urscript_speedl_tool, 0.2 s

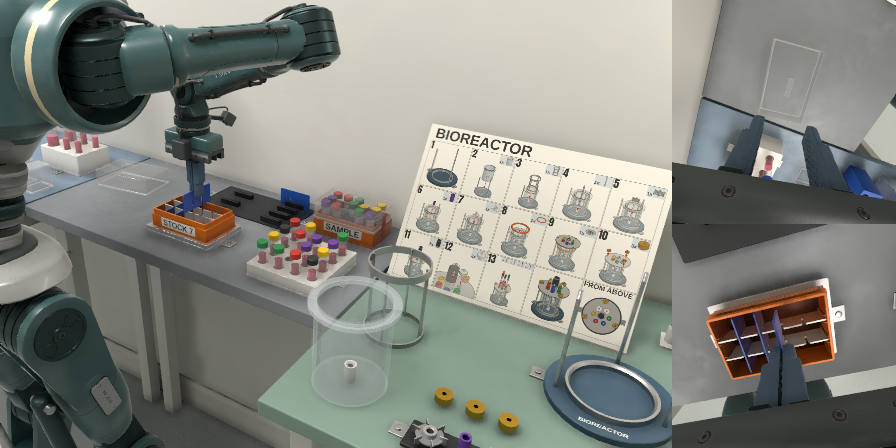R -259 476 1095, 0 100 0, 87 0 -50, 1. L -480 376 1356, 0 100 0, -35 0 -94, 40. Base. Camera 578, 2 44 90, 100 -5 0

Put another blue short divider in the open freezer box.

speedl(in_tool([0.005, 0.000, 0.026, 0.00, 0.00, 0.00]), a=5) # right
rq_move(254) # right
speedl(in_tool([0.000, 0.000, 0.000, 0.00, 0.00, 0.00]), a=5) # left
rq_move(163) # left
set_base([0.000, 0.000, 0.00])
